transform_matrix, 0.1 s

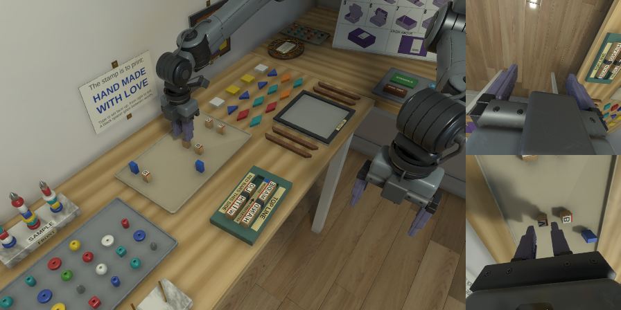R 274 -317 62, 0 0 -100, -3 100 0, 30. L 330 240 216, 0 0 -100, 0 -100 0, 94. Base. Camera 778 247 725, -56 -43 -71, -60 80 -1
right matrix: -0.999 -0.034 0.002 0.274 -0.034 0.999 0.001 -0.317 -0.002 0.001 -1.000 0.062; gripper: 0.030
left matrix: 1.000 0.000 0.000 0.330 0.000 -1.000 0.000 0.240 0.000 0.000 -1.000 0.216; gripper: 0.094
base: 0.000 0.000 0.000

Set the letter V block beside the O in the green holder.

right matrix: -0.999 -0.032 0.001 0.275 -0.032 0.999 0.001 -0.317 -0.001 0.001 -1.000 0.062
